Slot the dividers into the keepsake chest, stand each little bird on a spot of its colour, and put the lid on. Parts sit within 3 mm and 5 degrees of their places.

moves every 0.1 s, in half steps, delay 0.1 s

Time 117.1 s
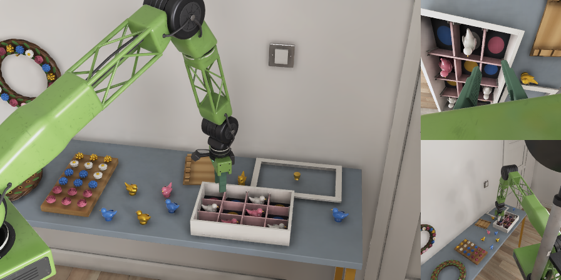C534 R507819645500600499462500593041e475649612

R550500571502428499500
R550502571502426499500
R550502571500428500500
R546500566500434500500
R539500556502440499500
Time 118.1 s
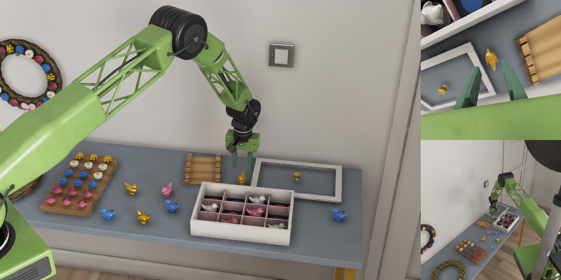C534 R524820671500600500404500529041e476666619

hold
R500512500502498499500
R500524500502496499500
R500544500500496500500
R501556502500496500500
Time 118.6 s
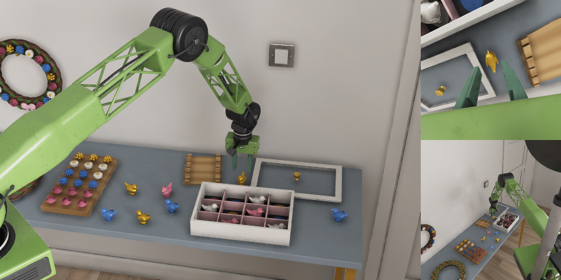C534 R524827671500600500404500526041e477670619

R501556502
R500548500
R497532499
R500520500500500500478
R500508500
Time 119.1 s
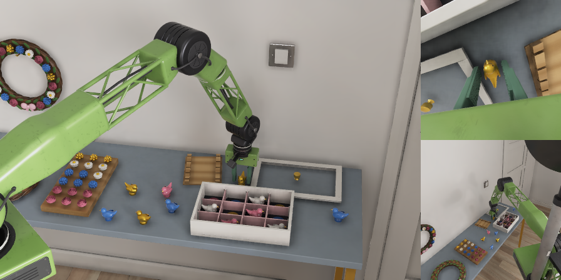C534 R524836671500600500403500526041e479679621

hold
hold
hold
hold
R500496500499500498494
R500484500
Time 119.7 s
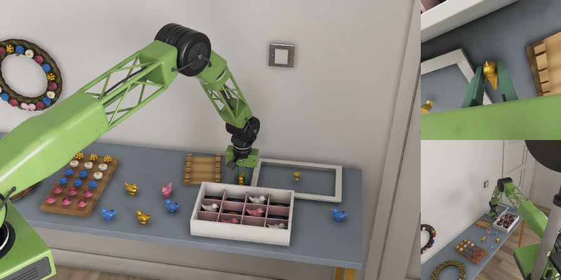C534 R524837671500600500403500526025e478679621

R500464500500500500500
R500434500
R501414497500496500500
R510420486500482500500
R522444471499464503500
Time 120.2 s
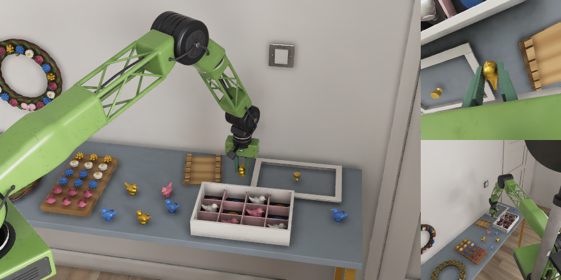C534 R524821670501600501403501523025e477664618

R535474456499446503500
R545490446500434500500
R548500443500430500500
R546500444500430500500
R544500444500430500500
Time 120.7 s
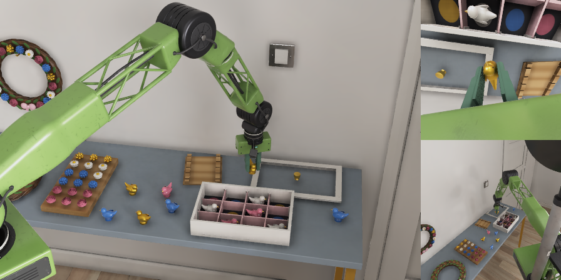C534 R535816658500600500405500468025e485661608

R545500442499428498500
R546500444499428498500
R546500444500430500500
R545500446500430500500
R543500447500432500500
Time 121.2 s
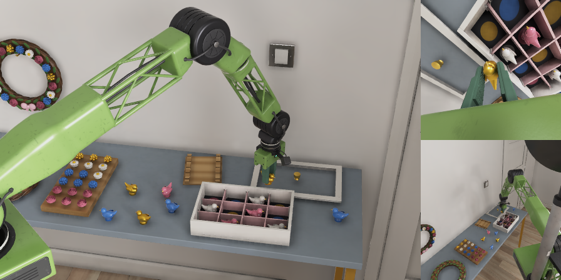C534 R549816641500600500451500413025e494661598

R537502453500442500500
R525510468500462500500
R512514485500480500500
R503510497
hold
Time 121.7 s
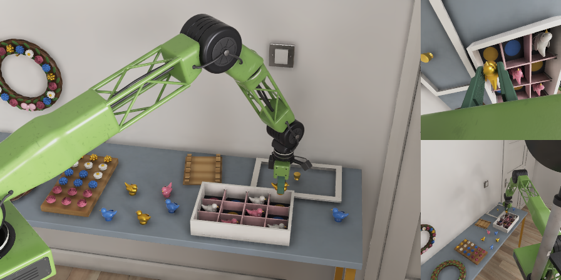C534 R555818634500600500481500402025e498663593

hold
hold
R502512499500498500500
R504526501
R503544501500498500500
R501552502
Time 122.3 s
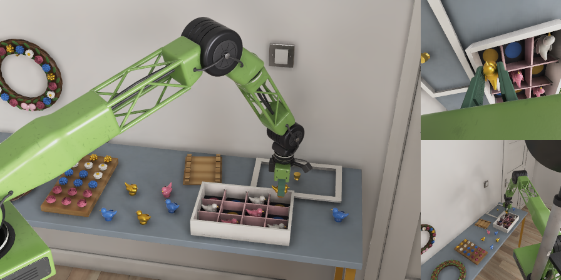C534 R555822634500600500482500402025e499667594

R500554500
R500548500
R500536500
R500522500
R500510500
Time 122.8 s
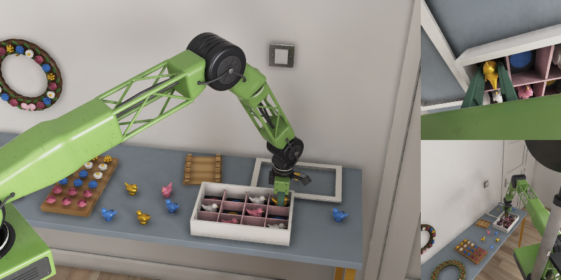C534 R555834634500600500482500402025e501677595

hold
hold
hold
R500500500500500500510
R500500500500500500506
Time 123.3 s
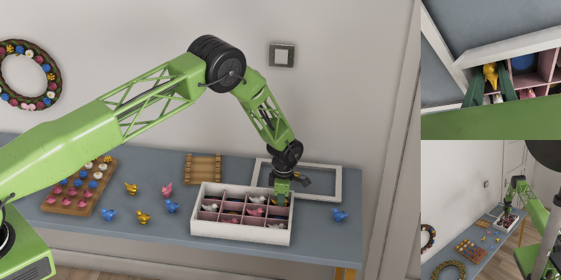C534 R555835634500600500482500402030e501677595

hold
hold
R500494500
R500480500
R500456500
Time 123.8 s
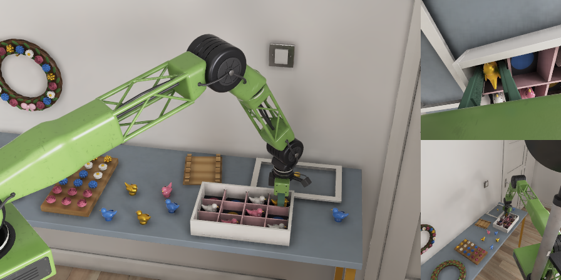C534 R555833634500600500482500402031e501676595

R500432500
R509428497500502500513
R526448491500504500500
R552474484500508500500
R575490478498512501500
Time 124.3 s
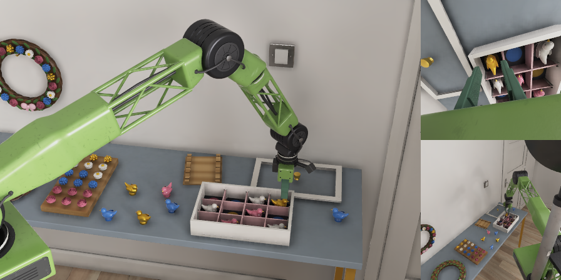C534 R561819632500600500479500402044e501666591

R591498475500514500500
R596504473500516500500
R598500472500516500500
R598500470500516500500
R592500472502516499500
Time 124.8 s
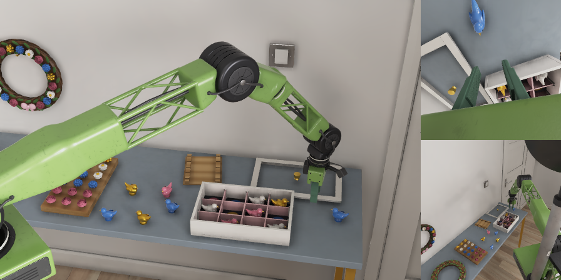C534 R589818625499600500463500407044e511681581

R584502475501514497500
R566506481499510498500
R538512489
R518512496500502500500
hold
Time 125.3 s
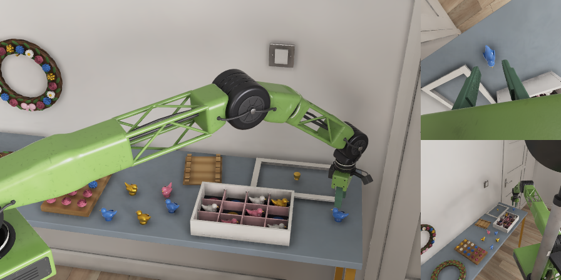C534 R602820621499600500458500409044e516694576

hold
hold
R500510500
R500526500
R498544501
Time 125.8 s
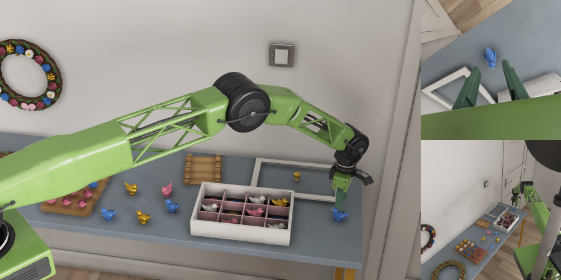C534 R602823621500600500457500409044e516697576

R498554501
R498556501
R500548500
R500534500
R502522499499498498475
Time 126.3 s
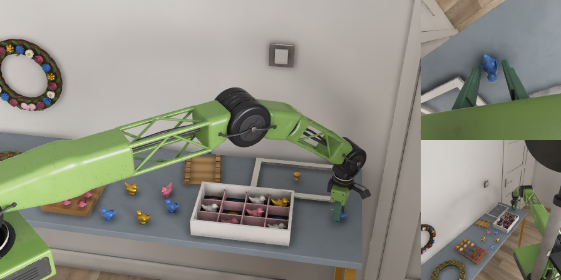C534 R601836621500600500458500409044e517708577

hold
hold
hold
hold
hold
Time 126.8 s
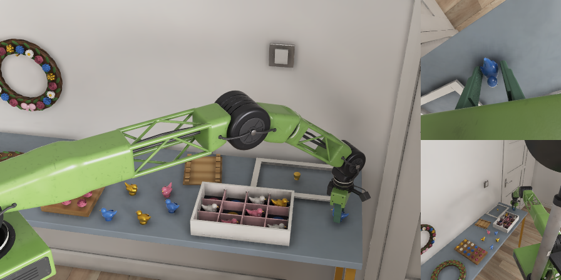C534 R602837621500600500458500409026e516709577

hold
hold
R498498501500500500493
R498484501500500500504
R500462500
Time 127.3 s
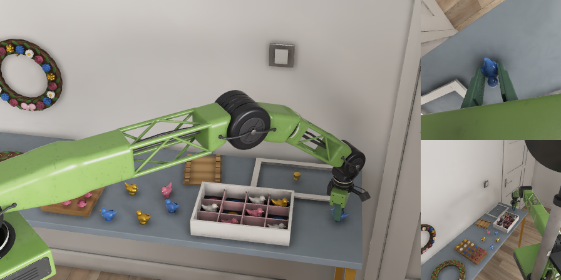C534 R601836621500600500458500409026e516708577

R500432500
R498412501501506502500
R487420500501522502500
R476444498500542500500
R463472498500560500500
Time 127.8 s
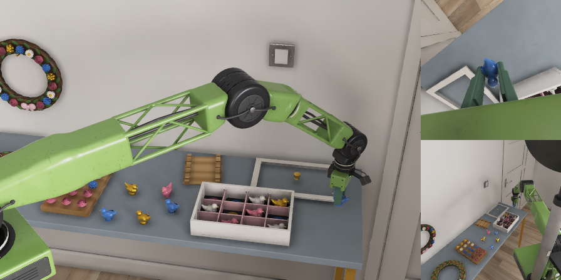C534 R599817621500600500444500417026e515688576

R457490498500572500500
R453500497500576500500
R453500497501578502500
R454498497501578502500
R454500497498578501500
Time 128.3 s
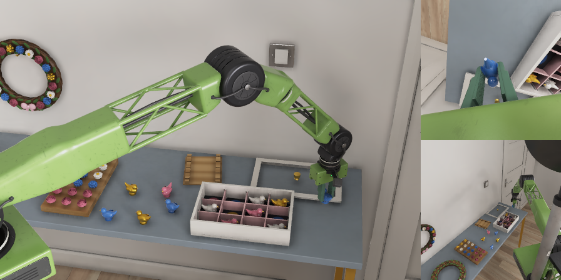C534 R586816620500600501403500474026e511675578

R453500499498578501500
R453498499500578500500
R454500497501578502500
R455500499501578502500
R453500499500578500500
